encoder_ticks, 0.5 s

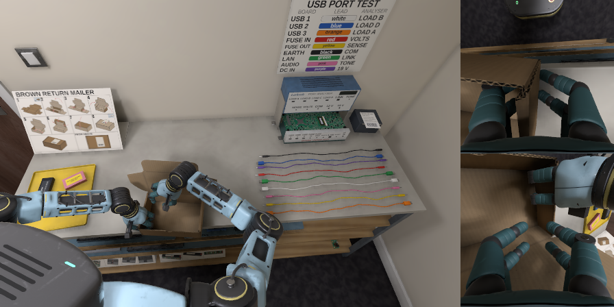R joints 47 29 -61 94 68 -70 -29, 485 -10 975, 8 50 -86, 14 85 50, 26, tips 19 -21 131, 19 21 131, -19 21 131, -19 -21 131. L joints 80 26 -117 93 80 -54 -23, 426 71 870, -1 -11 -99, 8 99 -11, 6, tips 18 9 126, 19 -13 128, -19 -15 128, -19 7 126. Torso joints 821. Base. Camera 36 -216 1849, 59 -7 -80, -8 -100 3
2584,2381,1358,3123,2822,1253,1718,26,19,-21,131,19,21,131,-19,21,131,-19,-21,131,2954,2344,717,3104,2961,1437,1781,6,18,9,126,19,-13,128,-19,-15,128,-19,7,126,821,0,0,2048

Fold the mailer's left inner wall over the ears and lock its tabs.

2508,2273,1379,2993,2884,1474,1582,26,19,-21,131,19,21,132,-19,21,132,-19,-21,132,2949,2343,715,3101,2957,1442,1781,0,18,2,123,19,6,118,-19,6,118,-19,-8,118,822,0,0,2048
